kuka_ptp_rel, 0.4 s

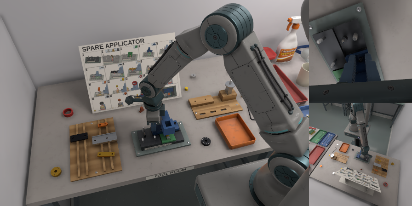R joints -31 39 7 109 -9 32 -32, 452 287 859, 1 0 -100, 97 -24 0, 16. Torso joints 539. Base. Camera -194 429 1677, 68 -16 -72, -25 -97 -2

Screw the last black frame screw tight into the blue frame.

PTP_REL {A1 8.46, A2 1.26, A3 10.73, A4 0.03, A5 -12.25, A6 1.64, A7 -36.97}
